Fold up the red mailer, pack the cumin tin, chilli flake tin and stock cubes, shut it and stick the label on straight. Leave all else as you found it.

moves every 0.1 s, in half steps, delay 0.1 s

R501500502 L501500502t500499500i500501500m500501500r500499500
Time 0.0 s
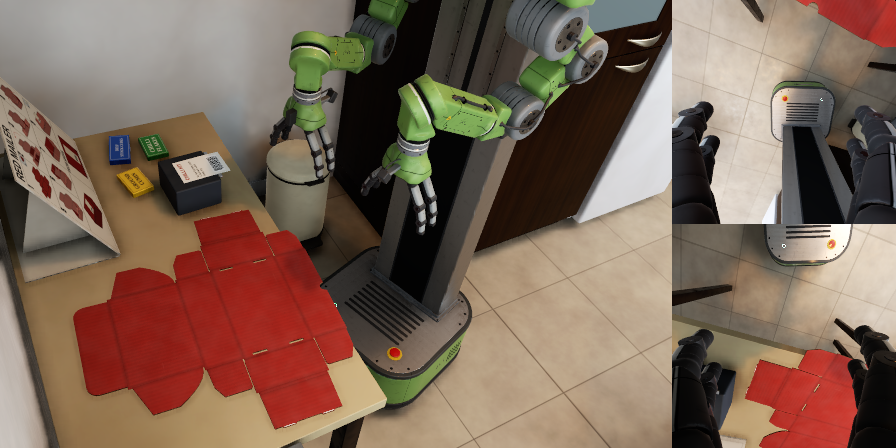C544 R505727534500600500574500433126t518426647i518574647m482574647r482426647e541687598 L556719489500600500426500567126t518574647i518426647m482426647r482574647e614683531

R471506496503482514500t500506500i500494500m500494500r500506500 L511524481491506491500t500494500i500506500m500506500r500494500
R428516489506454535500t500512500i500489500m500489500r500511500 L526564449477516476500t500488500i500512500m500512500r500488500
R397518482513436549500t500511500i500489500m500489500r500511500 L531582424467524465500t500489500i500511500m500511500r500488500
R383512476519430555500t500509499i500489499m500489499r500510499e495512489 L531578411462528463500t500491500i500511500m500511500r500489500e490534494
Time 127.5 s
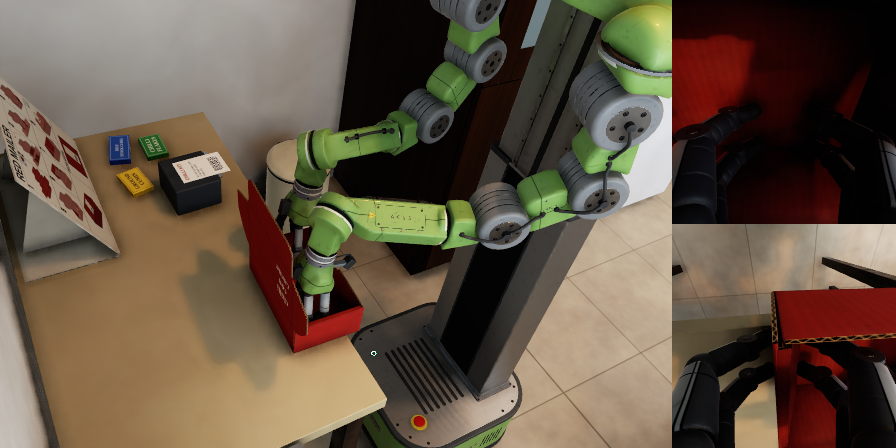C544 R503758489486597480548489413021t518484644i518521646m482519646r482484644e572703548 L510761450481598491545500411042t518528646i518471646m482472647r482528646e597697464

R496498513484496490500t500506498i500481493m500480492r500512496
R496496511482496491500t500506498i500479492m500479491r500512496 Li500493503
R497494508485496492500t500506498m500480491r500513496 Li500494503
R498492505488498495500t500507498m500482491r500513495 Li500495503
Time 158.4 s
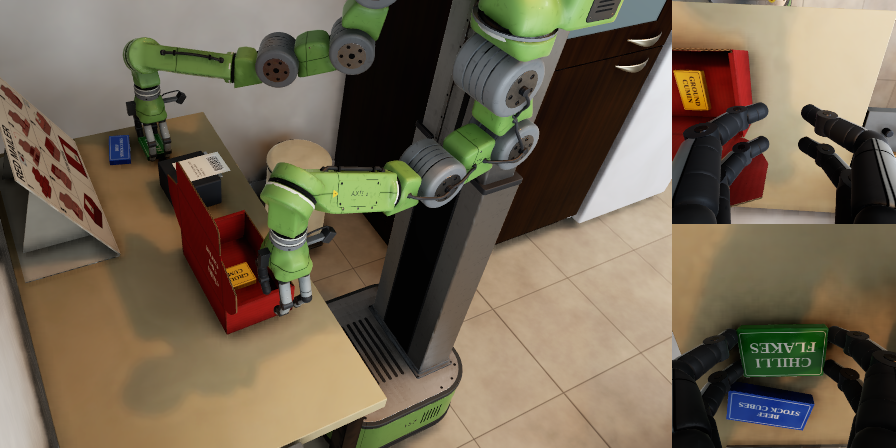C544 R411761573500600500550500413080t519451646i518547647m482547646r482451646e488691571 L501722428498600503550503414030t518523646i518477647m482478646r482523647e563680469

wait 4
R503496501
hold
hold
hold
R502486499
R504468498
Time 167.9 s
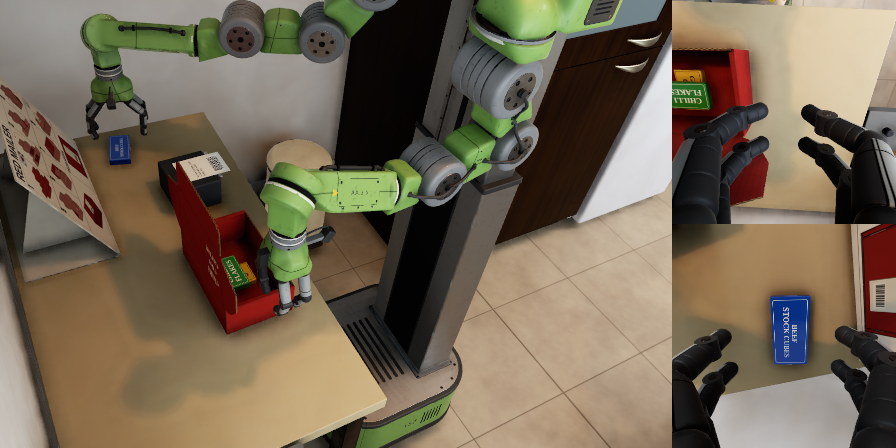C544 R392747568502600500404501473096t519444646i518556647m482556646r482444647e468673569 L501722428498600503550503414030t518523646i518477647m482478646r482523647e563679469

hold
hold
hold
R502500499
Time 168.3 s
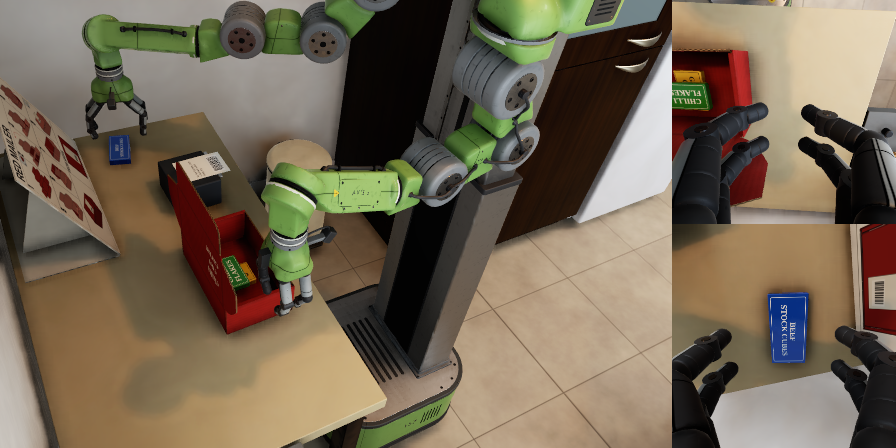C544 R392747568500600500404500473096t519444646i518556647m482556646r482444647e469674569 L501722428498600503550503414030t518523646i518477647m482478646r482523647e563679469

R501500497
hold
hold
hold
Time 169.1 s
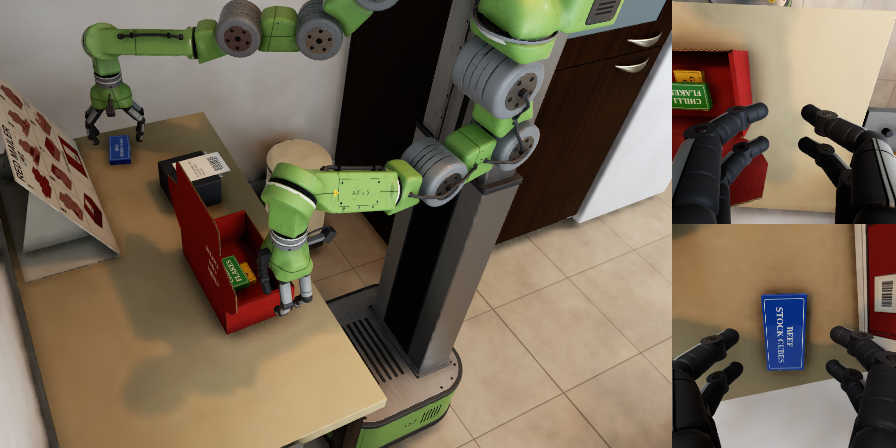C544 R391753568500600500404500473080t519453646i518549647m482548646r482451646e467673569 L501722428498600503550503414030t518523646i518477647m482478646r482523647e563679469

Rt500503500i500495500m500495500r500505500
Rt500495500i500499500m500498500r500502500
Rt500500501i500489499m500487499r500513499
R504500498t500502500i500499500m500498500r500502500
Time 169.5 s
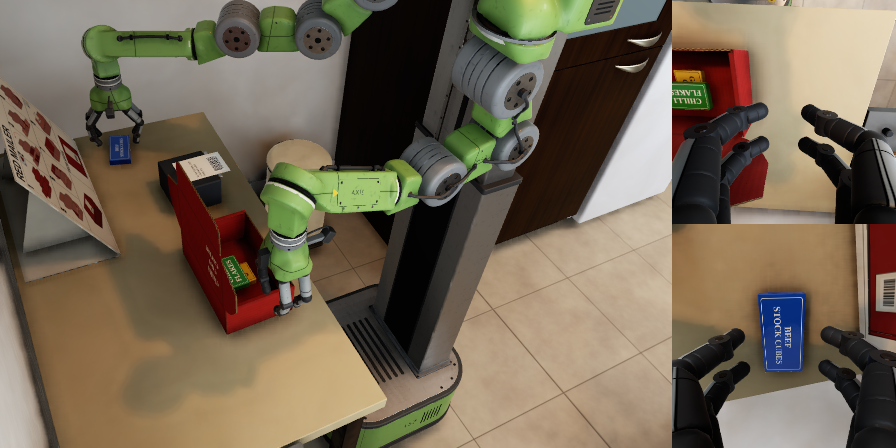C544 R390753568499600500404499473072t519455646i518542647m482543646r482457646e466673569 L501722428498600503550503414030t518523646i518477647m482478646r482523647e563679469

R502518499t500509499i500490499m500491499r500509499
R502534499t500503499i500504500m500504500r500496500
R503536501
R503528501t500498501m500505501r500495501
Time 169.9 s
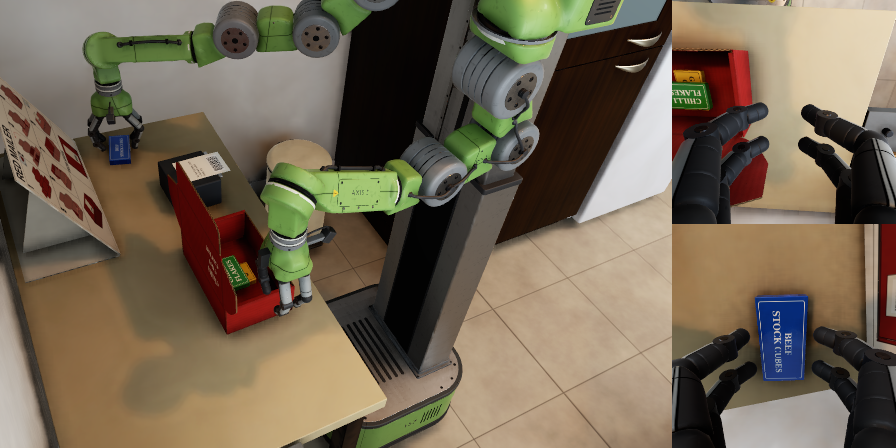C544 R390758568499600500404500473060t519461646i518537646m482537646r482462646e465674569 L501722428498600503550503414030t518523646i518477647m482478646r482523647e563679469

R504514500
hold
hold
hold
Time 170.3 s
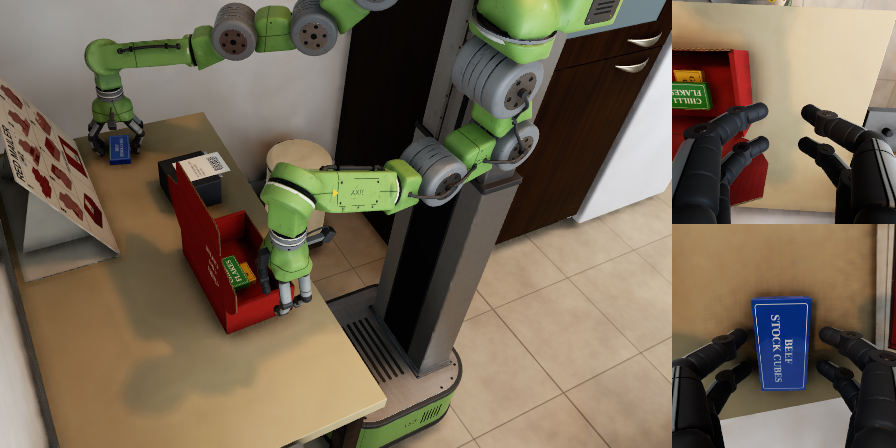C544 R390761568499600500404499473066t519459647i518541646m482541647r482459647e465675569 L501722428498600503550503414030t518523646i518477647m482478646r482523647e563679469

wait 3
R503496501
hold
R504496500
hold
hold
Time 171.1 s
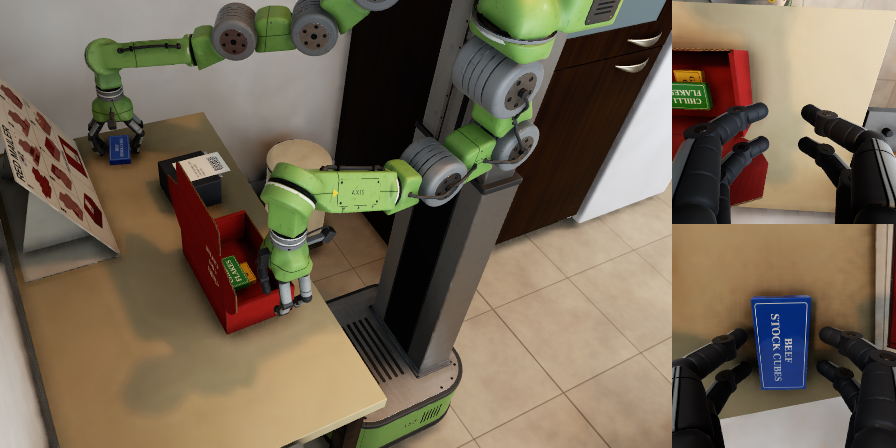C544 R390761568499600500404499473066t519459647i518541646m482541647r482459647e465675569 L501722428498600503550503414030t518523646i518477647m482478646r482523647e563679469

Rt500505500i500495501m500495500r500505500
hold
Rt500505500i500495500m500495500r500505500
Rt500505500i500495500m500495500r500505500
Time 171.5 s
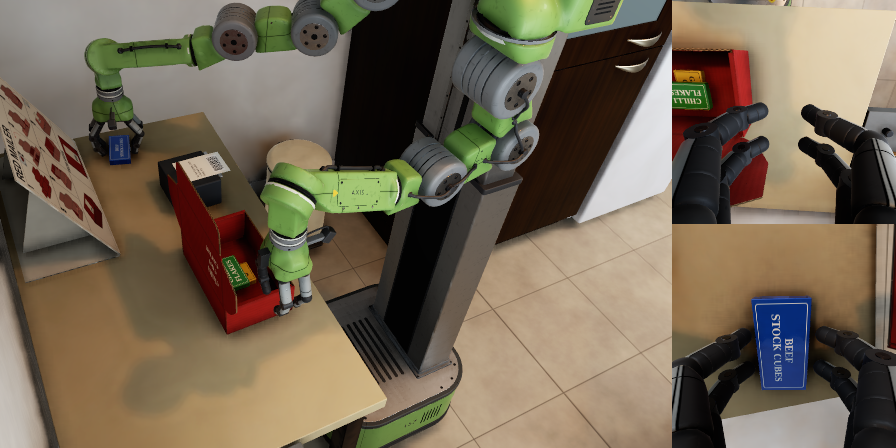C544 R390761568499600500404499473058t519463647i518537647m482537647r482462647e465675569 L501722428498600503550503414030t518523646i518477647m482478646r482523647e563679469

Rt500506500i500494500m500495500r500505500
Rt500506500i500495500m500495500r500505500
Rt500506500i500495500m500495500r500505500
Rt500501500i500499500m500495500r500505500
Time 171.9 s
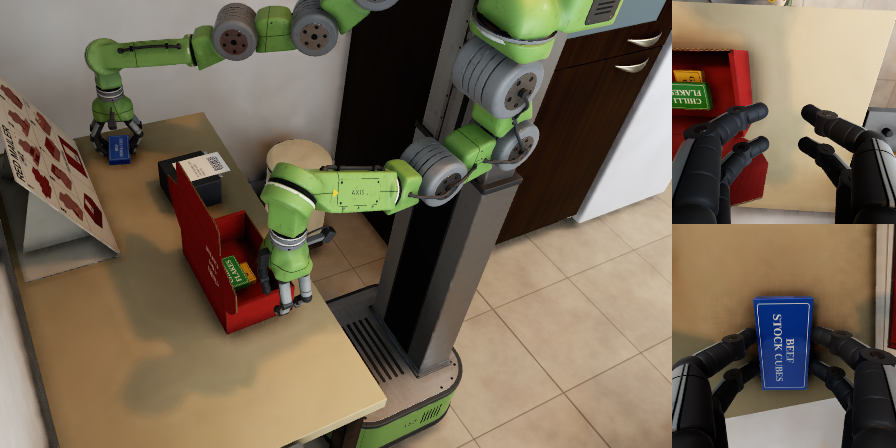C544 R390761568499600500404499473047t519469647i518532647m482532647r482468647e465675569 L501722428498600503550503414030t518523646i518477647m482478646r482523647e563679469

Rt500504499i500495499m500496499r500504499
Rt500509497i500487497m500488497r500512497
Rt500515495i500479494m500480494r500519494
Rt500516496i500477494m500478494r500521494
Rt500515496
Ri500478494
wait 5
R504496500
hold
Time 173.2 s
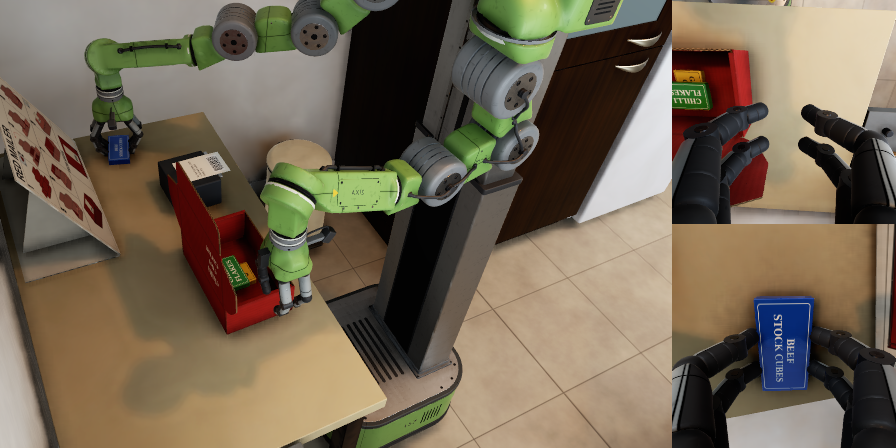C544 R390761568499600500404499473045t519471646i518531647m482530646r482470646e465675569 L501722428498600503550503414030t518523646i518477647m482478646r482523647e563679469

hold
hold
R504486498
R504466498e511506499
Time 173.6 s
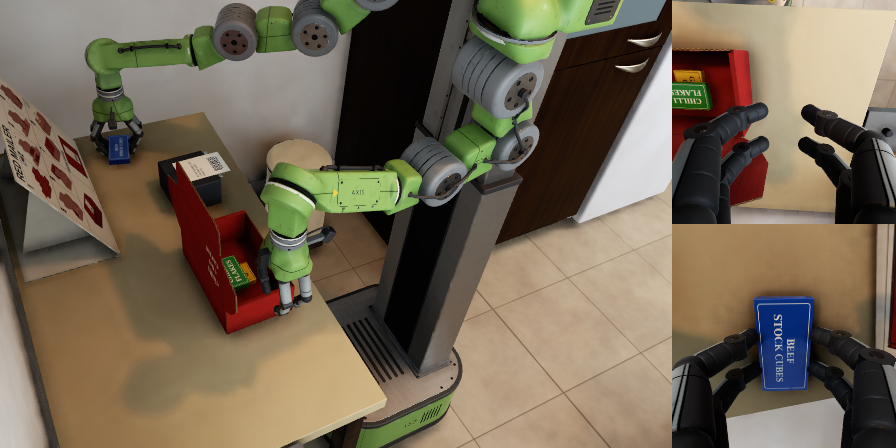C544 R390761568499600500404499473045t519471646i518531647m482530646r482470646e465675569 L501722428498600503550503414030t518523646i518477647m482478646r482523647e563679469

R507428496498496501500e520504499 Le496504497
R513394489500490500500
R530386471500472500500
R554404451499454498500
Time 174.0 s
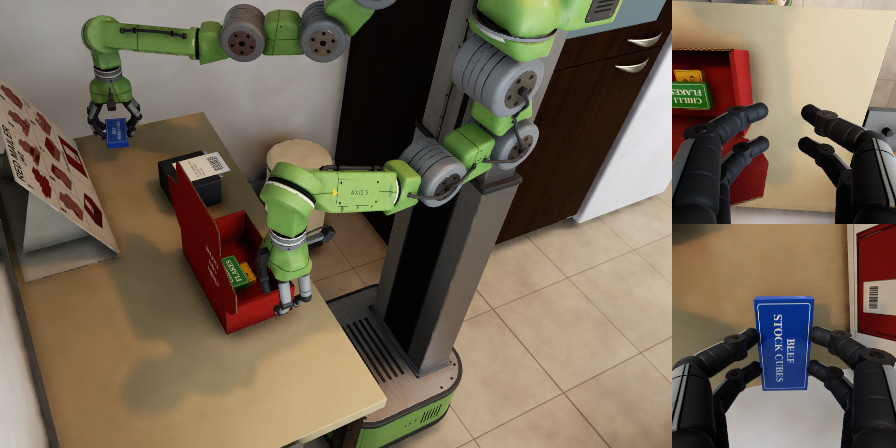C544 R391744567498600500405498468045t519471646i518531647m482530646r482470646e469675568 L501722428499600503550503414030t518523646i518477647m482478646r482523647e563679469

R576440433501440497500
R590470421501432497500
R599490417501430497500
R601496416500432496500
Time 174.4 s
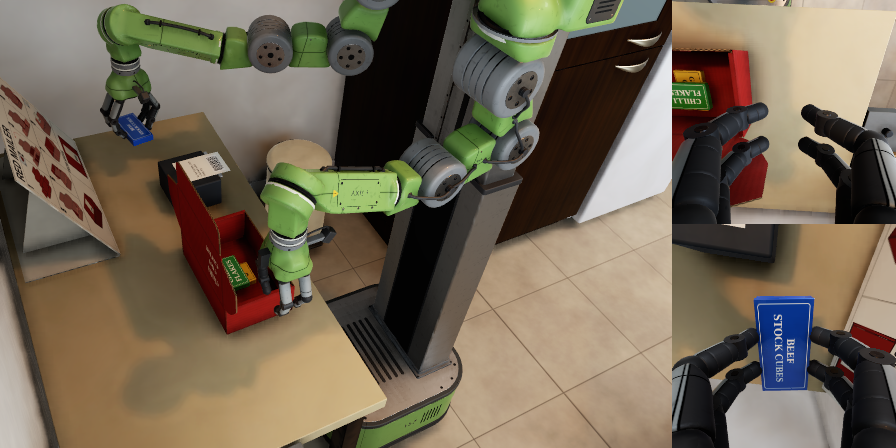C544 R408733552497600500429498430045t519471646i518531647m482530646r482470646e483677563 L501722428499600503550503414030t518523646i518477647m482478646r482523647e563679469

R602498418500432496500
R599498417498432496500
R599500417498430496500
R599500417501430497500
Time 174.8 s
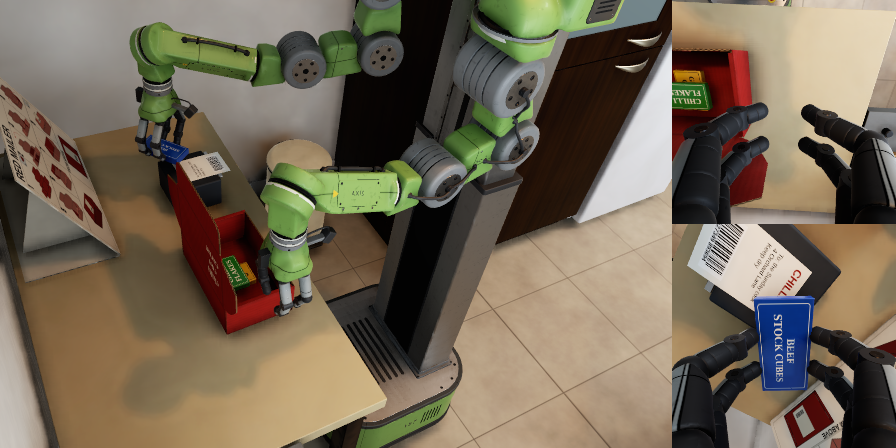C544 R429732535498600499471499404045t519471646i518531647m482530646r482470646e501683559 L501722428499600503550503414030t518523646i518477647m482478646r482523647e563679469

R599500417501432497500e555518488
R598500413498436496500
R588502407498446496500
R579504398501456497500
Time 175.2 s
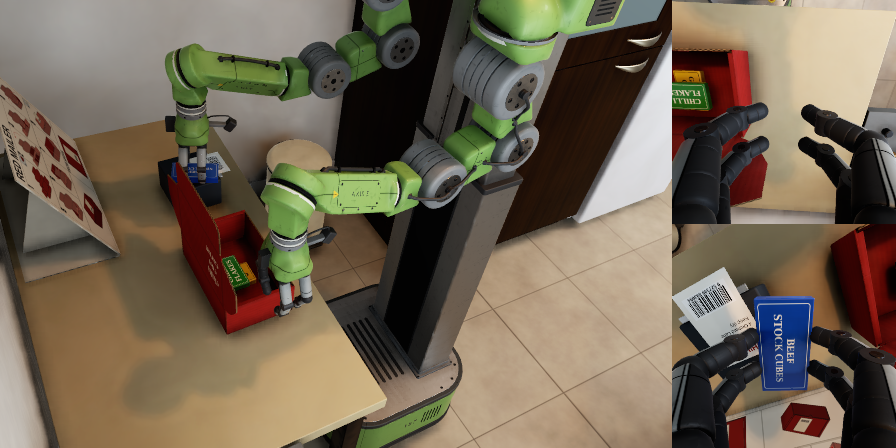C544 R449732516499600499518499402045t519471646i518531647m482530646r482470646e513686557 L501722428498600503550503414030t518523646i518477647m482478646r482523647e563680469

R568506390501468497500
R561508385498478496500
R557510385496482497500
R557510385497482499500
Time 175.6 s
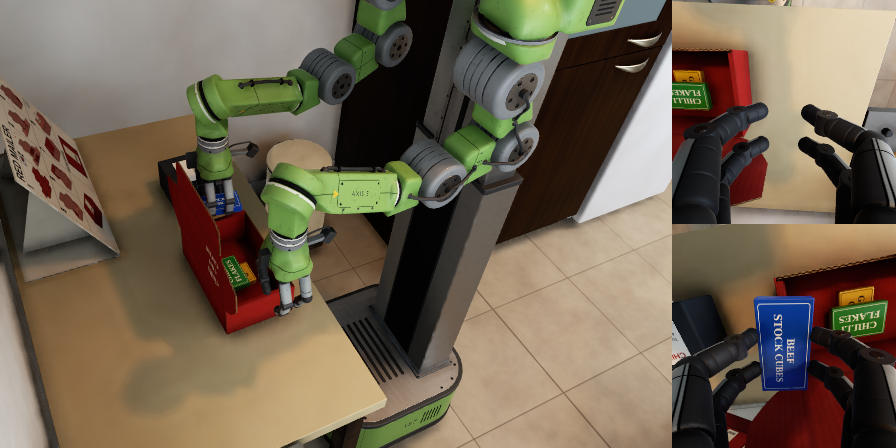C544 R463734493500600500539500408045t519471646i518531647m482530646r482470646e515685550 L501722428498600503550503414030t518523646i518477647m482478646r482523647e563680469

R556508387498482501500
R554506393497482499500
R536504433497488499500
hold
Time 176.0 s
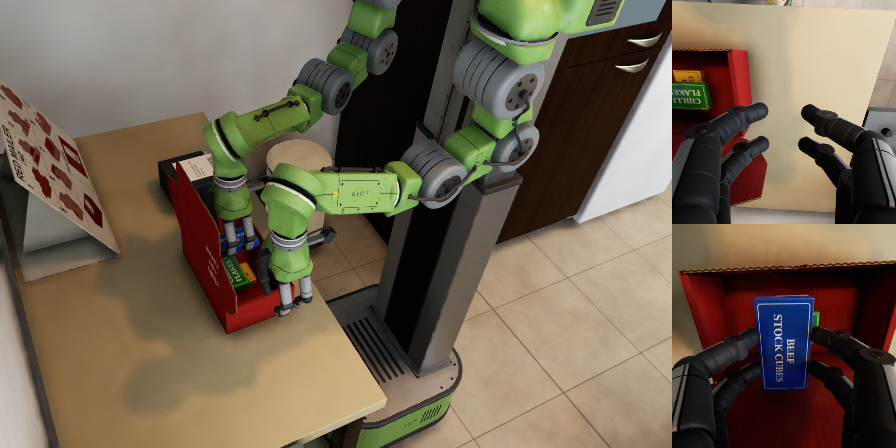C544 R474736470500600500551500414045t519471646i518531647m482530646r482470646e514683537 L501723428498600503550503414030t518523646i518477647m482478646r482523647e563680469

R502500499
hold
hold
hold
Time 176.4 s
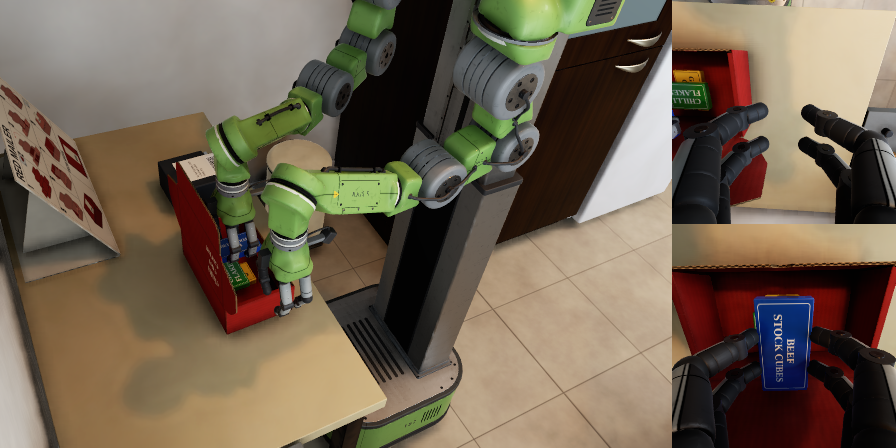C544 R474736469500600499551499414045t519471646i518531647m482530646r482470646e514683535 L501722428498600503550503414030t518523646i518477647m482478646r482523647e563680469

hold
R501500502
R500500504
R500500504
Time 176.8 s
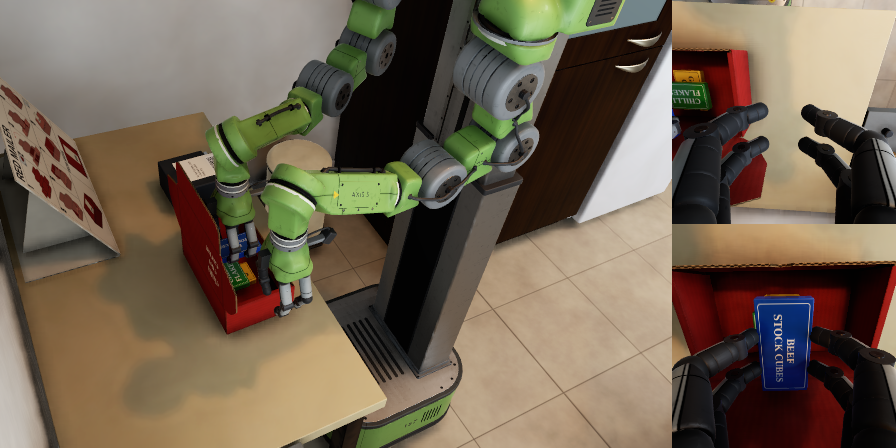C544 R474736469500600499551499414045t519471646i518531647m482530646r482470646e514683535 L501723428498600503550503414030t518523646i518477647m482478646r482523647e563680469

hold
hold
R499524503e500500500
R499550503
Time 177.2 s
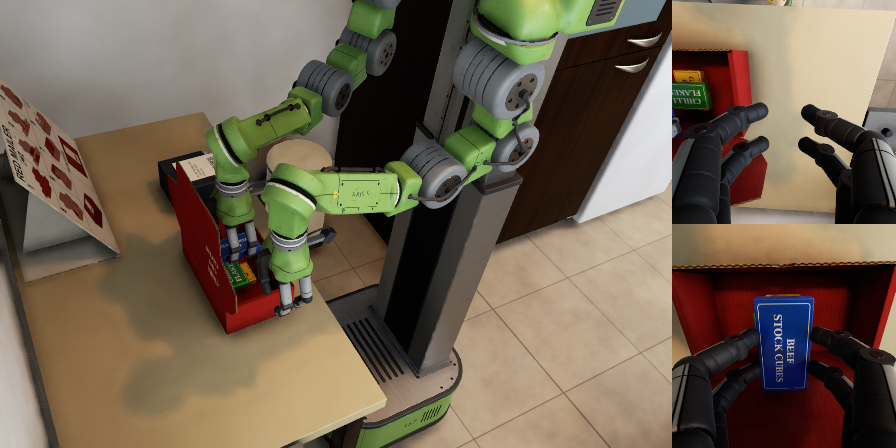C544 R474737469500600499551499414045t519471646i518531647m482530646r482470646e514683535 L501723428498600503550503414030t518523646i518477647m482478646r482523647e563680469

R502562504
R502560504
R501546502
R501530502
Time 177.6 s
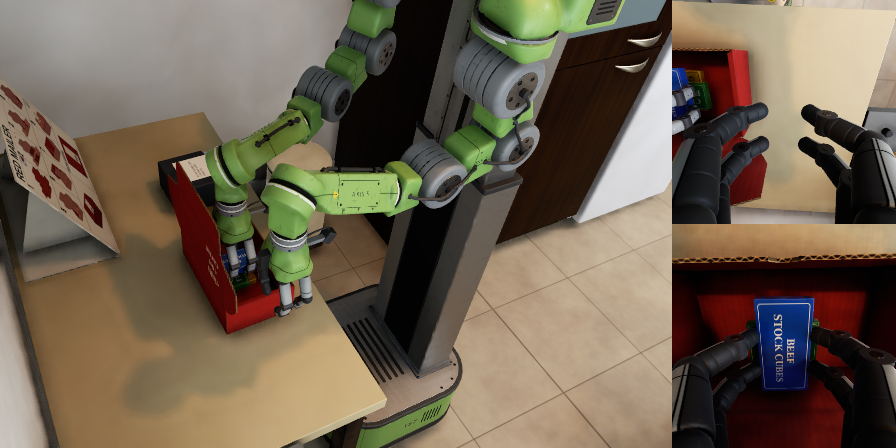C544 R474750469501600499551499414044t519471646i518531647m482530646r482470646e514687535 L501723428498600503550503414030t518523646i518477647m482478646r482523647e563680469

R501516502
hold
hold
hold
Rt500507498i500489497m500489497r500510498
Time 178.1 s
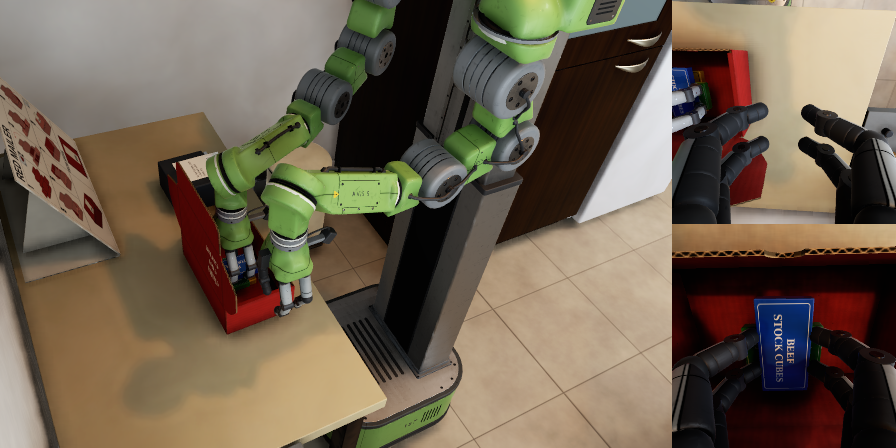C544 R474753469500600499551499414046t519470646i518532647m482531647r482469646e514689535 L501723428498600503550503414030t518523646i518477647m482478646r482523647e563680469

Rt500499500i500499500m500499500r500501500
Ri500501500m500501500r500499500
Rt500499500i500501500m500501500r500499500
Rt500499500i500502500m500502500r500498500
Rt500498500i500502500m500502500r500498500
Rt500493500i500506500m500506500r500494500
Ri500505500
hold
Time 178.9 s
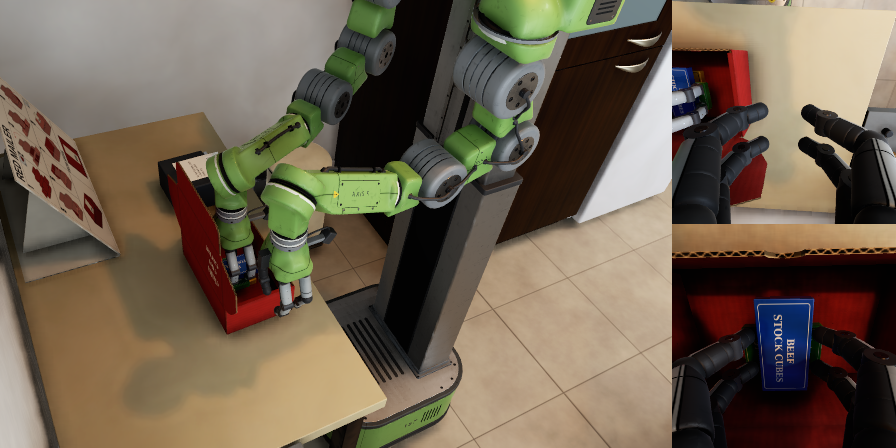C544 R474753469500600499551499414056t519464647i518536647m482536647r482464646e514689536 L501723428498600503550503414030t518523646i518477647m482478646r482523647e563680469

Rt500499500
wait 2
R502492504
R502482504
R501466502
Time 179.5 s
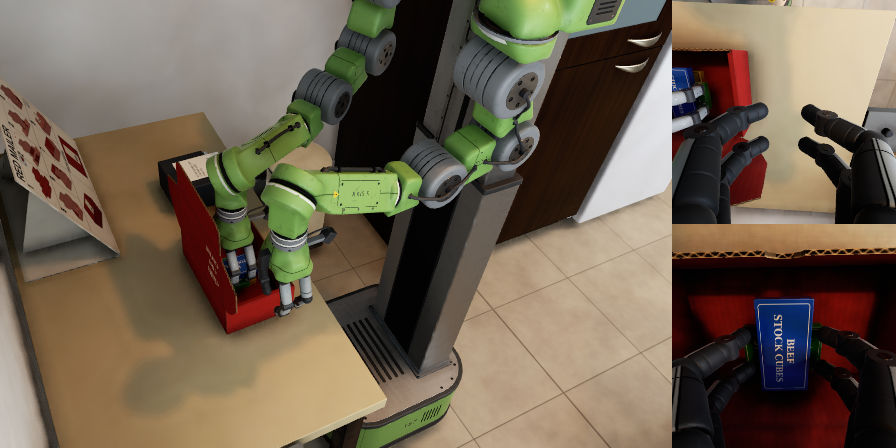C544 R474753469500600499551499414061t519462647i518538647m482538647r482462646e514689536 L501723428498600503550503414030t518523646i518477647m482478646r482523647e563680469

R501448502
R501438502
R501436502
R500434518
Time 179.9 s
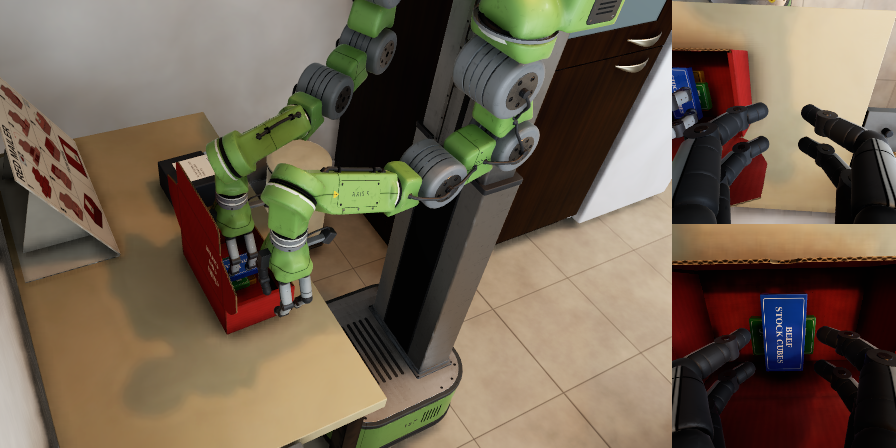C544 R474743469500600498551499414061t519462647i518538647m482538647r482462646e514685536 L501723428498600503550503414030t518523646i518477647m482478646r482523647e563680469

R497430548498500496500
R493428571496498496500e508486547
R488426580494494496500e509496549
R482434572490480498500e502508539 Le497498499
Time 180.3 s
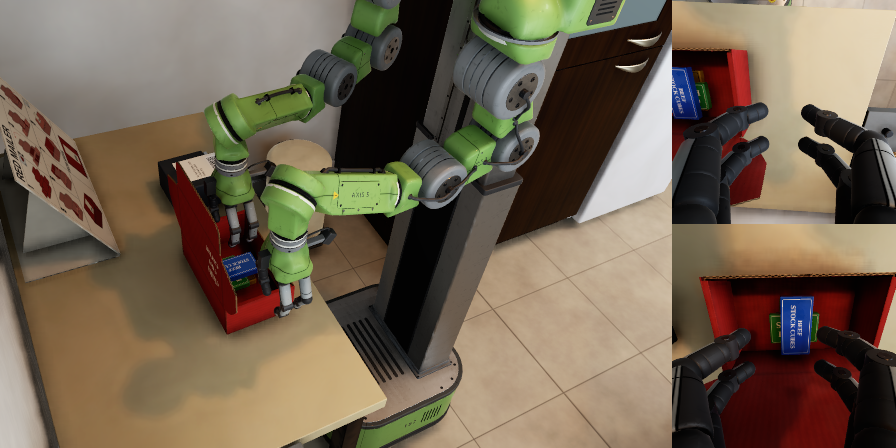C544 R473728477501600496552496415061t519462647i518538647m482538647r482462646e516680542 L501723427498600503550504414030t518523646i518477647m482478646r482523647e563680469

R471444559485460501500e495514530 Le497496499
R464456545484448504500e488512521 Le499496498
R462468532482444504500
R463476525482444504500
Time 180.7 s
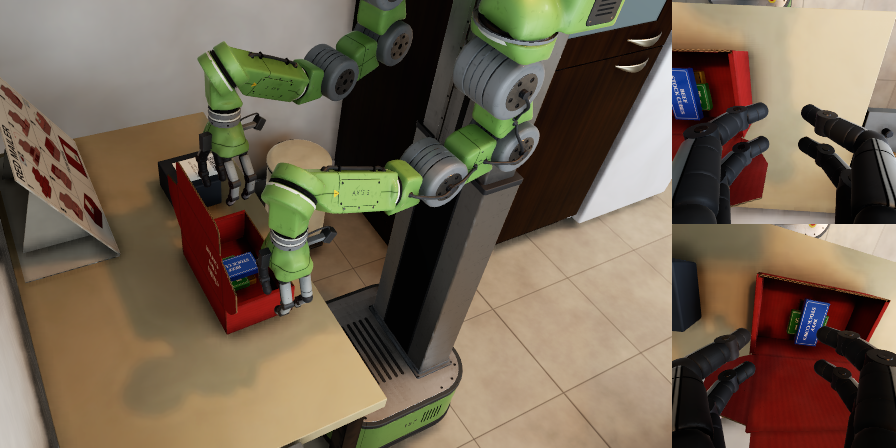C544 R467716490502599486571488431061t519462647i518538647m482538647r482462646e516683550 L501722428498600503550503414030t518523646i518477647m482478646r482523647e563679469

R464478522483444506500
R465480520481444507500
R465480520481444507500
R465480520481444507500e471486505
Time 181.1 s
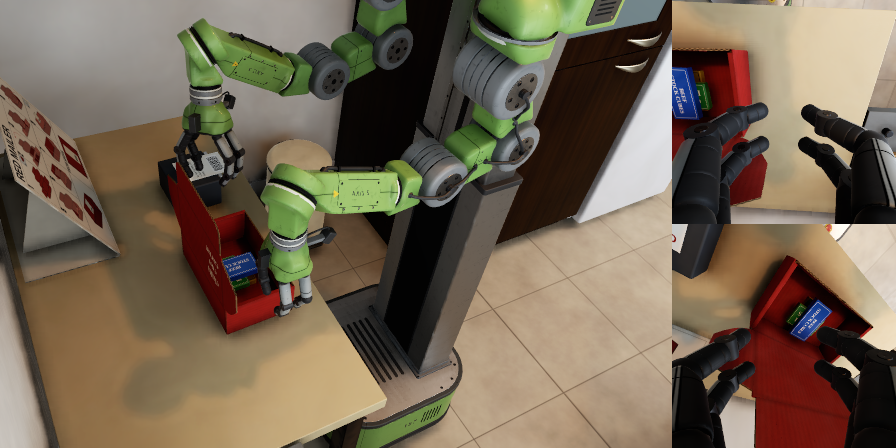C544 R459711494507596474594485469061t519462647i518538647m482538647r482462646e511684552 L501723428498600503550503414030t518523646i518477647m482478646r482523647e563679469

R465480520481444507500e470480506 Le496504497
R464480518479444508500e467474505 Le496508497
R464480518479444508500
R464478518479444508500
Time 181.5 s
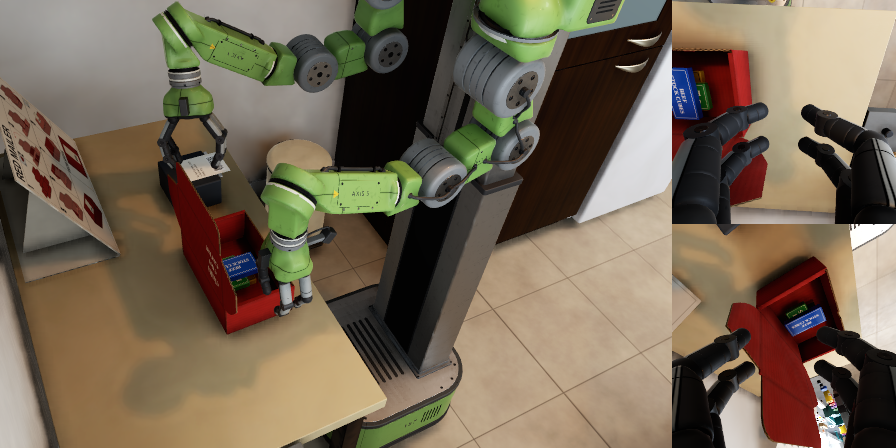C544 R452707497515592465599488512061t519462647i518538647m482538647r482462646e505680553 L501723428498600503550503414030t518523646i518477647m482478646r482523647e563680469

R464480518481444507500
R473482513486456507500
hold
R502498504498496501500
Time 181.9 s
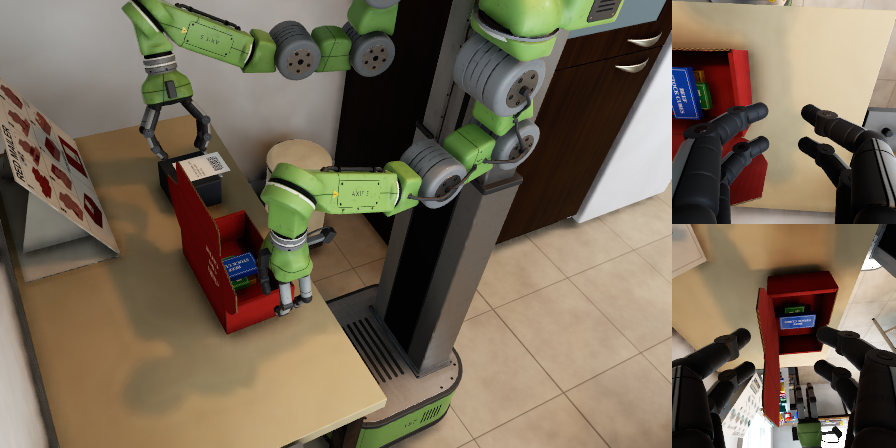C544 R444703500526588461587497550061t519462647i518538647m482538647r482462646e496673553 L501723428498600503550503414030t518523646i518477647m482478646r482523647e563680469

R504498503
hold
hold
R479526486t500506500i500494500m500494500r500506500e486496489 L492488497502526508500e494514492
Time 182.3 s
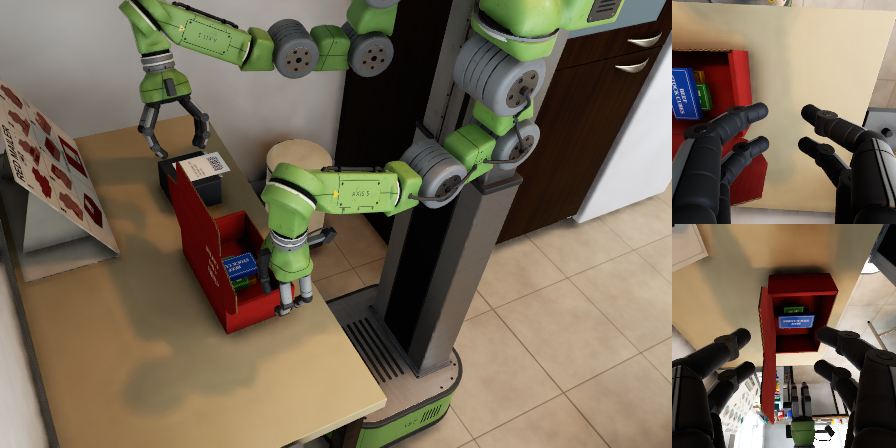C544 R444703501526588461586498551061t519462647i518538647m482538647r482462646e495673553 L501722428498600503550503414030t518523646i518477647m482478646r482523647e563680469

R462548472501500502500t500511500i500489500m500489500r500511500e484494490 L484476495504552518500e491520487
R469538478t500512500i500488500m500488500r500512500e486492489 L480470492506562521500e491514482
R487512491t500504500i500496500m500496500r500504500 L480470492506564521500
Rt500508498i500489497m500489497r500511497 L483470493504564522500
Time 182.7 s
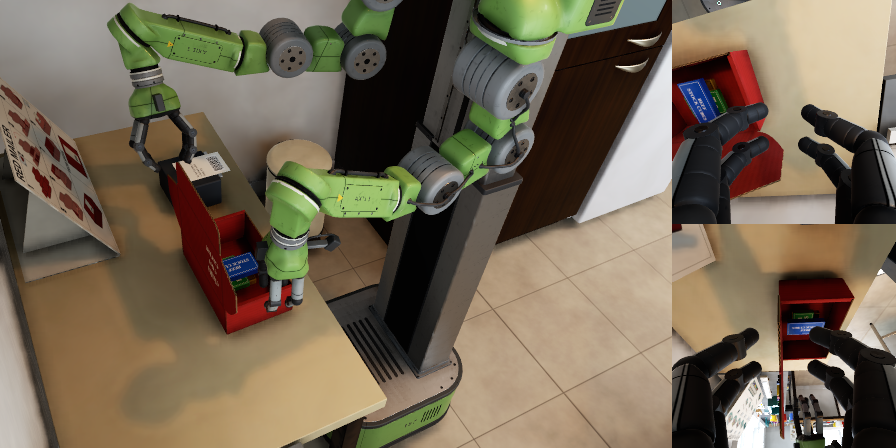C544 R439710497526588461586497551043t519471647i518530647m482530647r482470647e492671551 L498719427490599507522510403030t518523646i518477647m482478646r482523647e562682467

Rt500502500i500497500m500498500r500502500 L484470495505564524500
Rt500503499i500495499m500495499r500505499 L484470495506562521500
R503498501t500512497i500483495m500483495r500517495 L481472494506562521500
Rt500501500i500499500m500499500r500501500 L479472493504562522500
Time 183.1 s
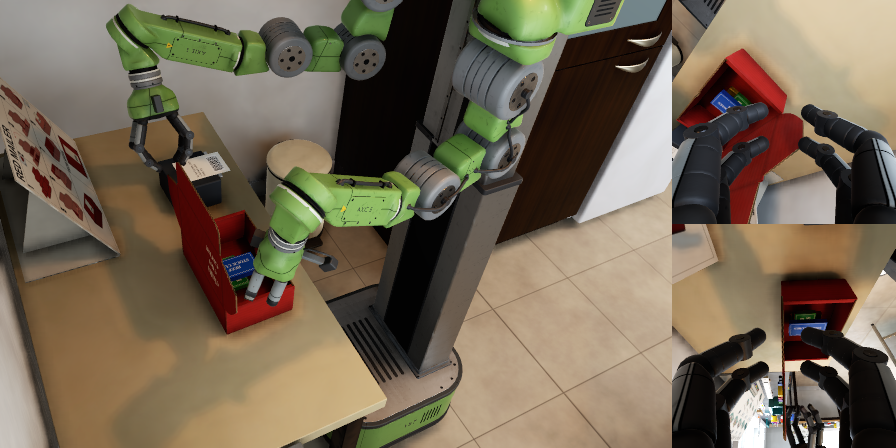C544 R438709497525588461586498551032t519476646i518524646m482524646r482476646e492671551 L493712426480596519473513405030t518523646i518477647m482478646r482523647e559681462

Rt500508498i500488497m500489497r500511497 L478474491504562522500
Rt500494502i500508503m500508503r500492503e495514498 L477476494506562521500e476458470
L475480495506560521500e471456465
L469500495503552519500e468476467
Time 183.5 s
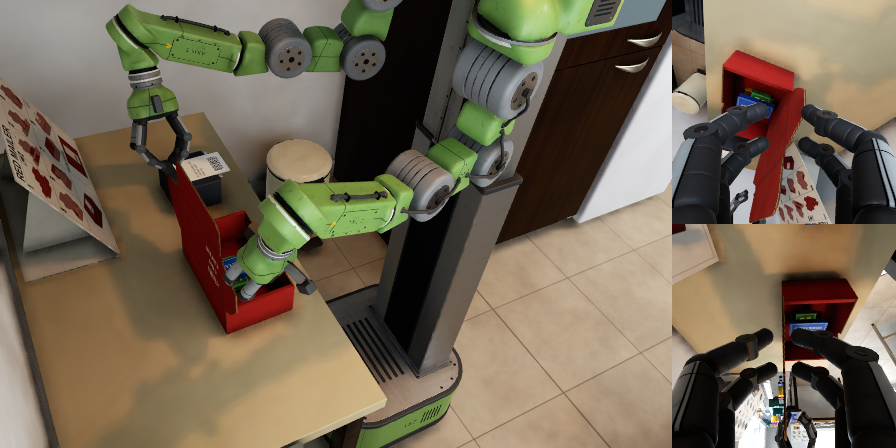C544 R438710496525589461586498551015t519483645i518514644m482515644r482485644e492672551 L488707424477591534431509428030t518523646i518477647m482478646r482523647e555674455

Ri500504501r500496501 L463522498503540514500e466498472
L476522501502522508500e478504482
L492508502500506504500e493504495
Le500504500
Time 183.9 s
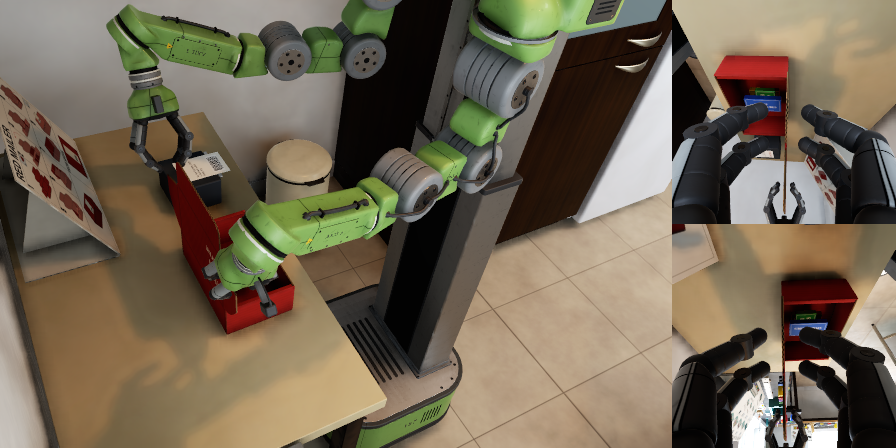C544 R438710496525589461586498551029t519477646i518522646m482522646r482478646e492673551 L481710423480588543412503453030t518523646i518477647m482478646r482523647e548671449

hold
hold
hold
R507514496500504500500 L496514506
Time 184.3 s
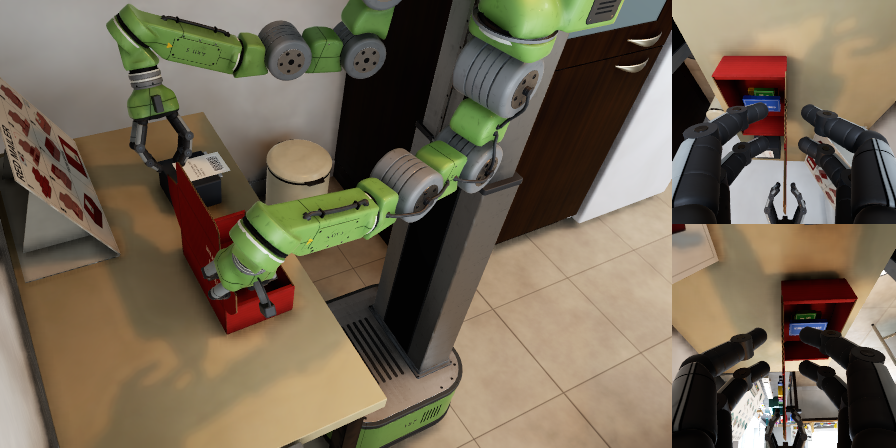C544 R438709497525589461586498551030t519477646i518522647m482522646r482477646e492673551 L481709424479588543412502452030t518523646i518477647m482478646r482523647e549671450

R511528490499508498500 L491528513499502498500e494504505
R513534487 L491534518
R512534487500502500500 L494532519
R513534489 L495534518
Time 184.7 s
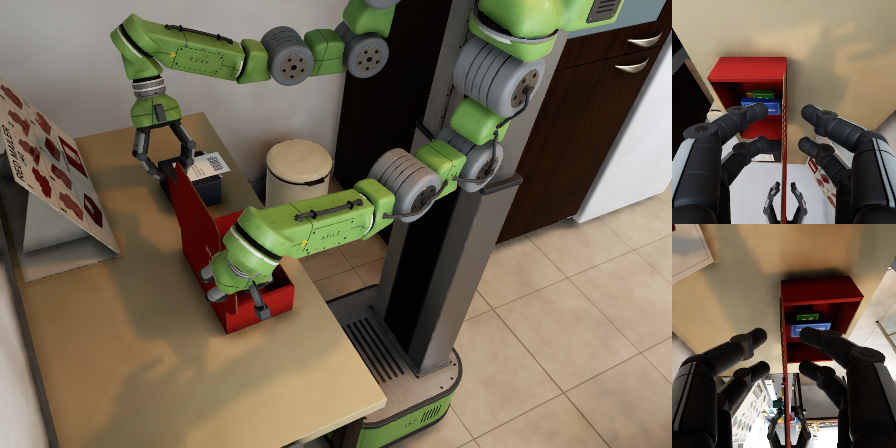C544 R440714494525588460588497548030t519477646i518523647m482522646r482477646e493677551 L479714426480588543412503453030t518523646i518477647m482478646r482523647e548672451

R512530487 L495530518
R507518492 L497518513
hold
hold
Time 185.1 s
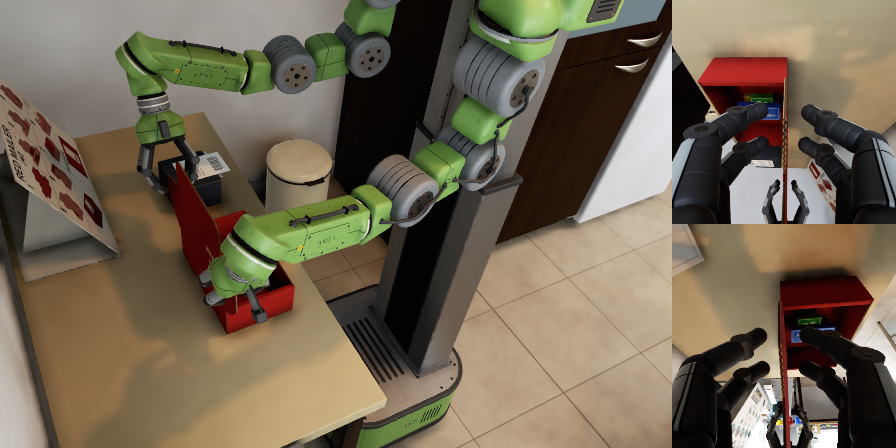C544 R442721492525588460588497548030t519477646i518523647m482522646r482477646e495681550 L478721429480588543412503453030t518523646i518477647m482478646r482523647e548677453

hold
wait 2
R504498503 L501498502
hold
hold
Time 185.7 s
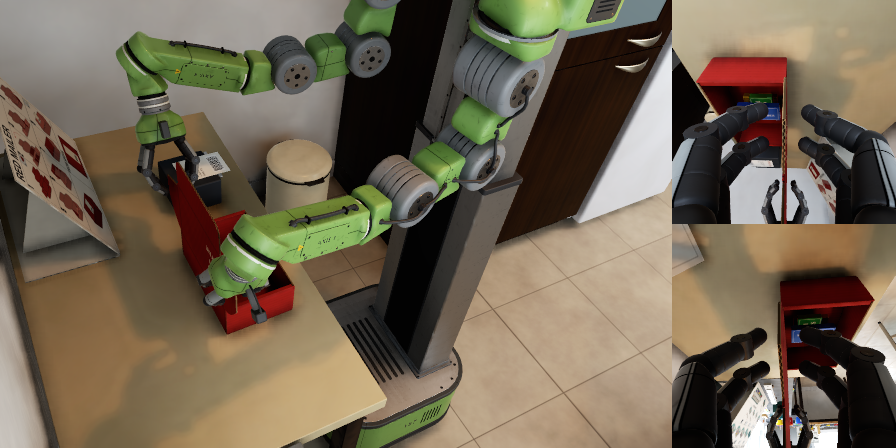C544 R442721492525588460588497548030t519477646i518523647m482522646r482477646e495681550 L478721429480588542412503453030t518523646i518477647m482478646r482523647e548677453

hold
Rt500504500i500495500m500496500r500504500 Lt500496501i500506500m500504501r500495500
hold
Rt500504500i500495500m500496500r500504500 Lt500495500i500506500m500505500r500495500
Rt500504500i500495500m500496500r500504500 Lt500494500i500506500m500506500r500494500
Rt500504500i500495500m500496500r500504500 Lt500494500i500506500m500506500r500495500
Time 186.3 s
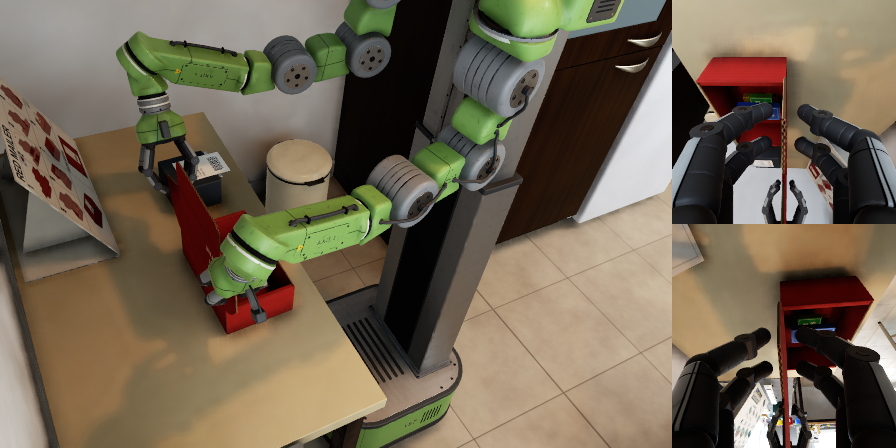C544 R442721492525588460588497548021t519481646i518518647m482519646r482481646e495681550 L478721429480588542412503453021t518519647i518483647m482481647r482519647e548677453

Rt500504500i500495500m500496500r500504500 Lt500494500i500506500m500506500r500494500
Rt500504500i500495500m500496500r500504500 Lt500494500i500506500m500506500r500494500
Rt500504500i500495500m500496500r500504500 Lt500494500i500506500m500506500r500494500
Rt500504500i500495500m500496500r500504500 Lt500494500i500506500m500506500r500494500
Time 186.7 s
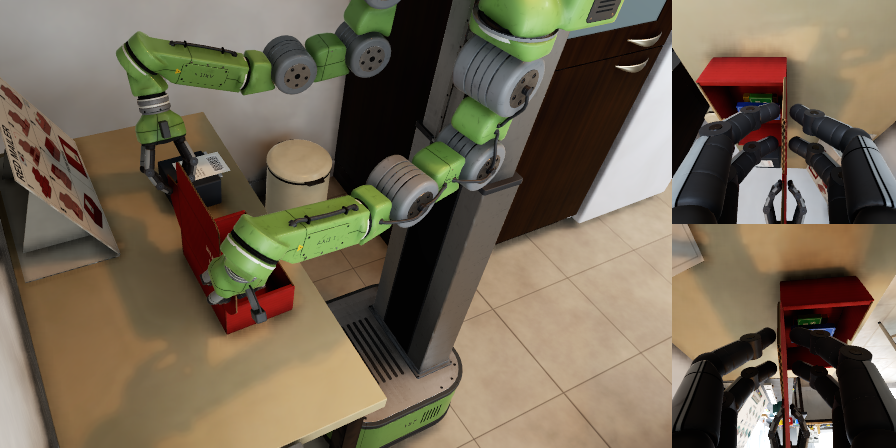C544 R442721492525588460588497548011t519486646i518513647m482515646r482485646e495681550 L478721429480588542412503453006t518512647i518489647m482488647r482512647e548677453

Rt500504500i500495500m500496500r500504500 Lt500494499i500505499m500506499r500494499
R503498501t500499500i500495500m500495500r500504500 Lt500497498i500506497m500505498r500496498
Ri500496500m500495500r500504500 Lt500493496i500513494m500510495r500490495
Rm500495500r500502500 Lt500489494i500518490m500516491r500485492
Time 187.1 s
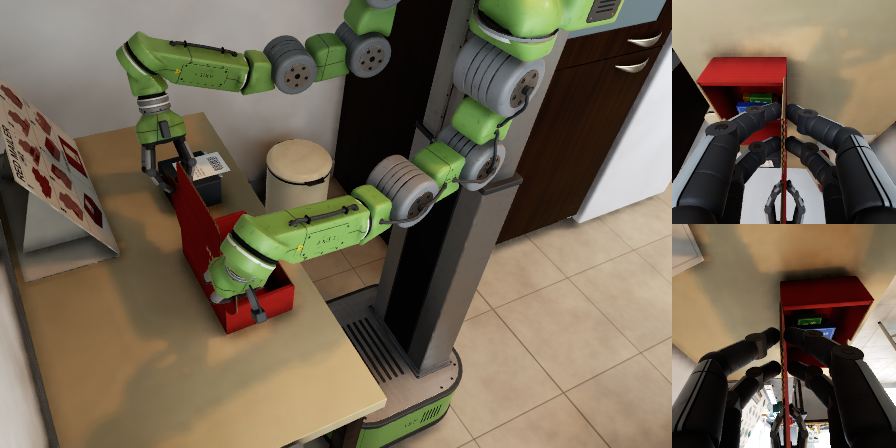C544 R442721492525588460588497548002t519489647i518507647m482510646r482489646e495681550 L478721429480588542412503453000t518507647i518492648m482492647r482508647e548677453

Rt500501500i500498499m500499500 Li500518491r500484492
Rt500506498i500492496m500494497r500508497
Rt500510496i500486493m500488494r500514494
Rt500511495i500484491m500485492r500517492
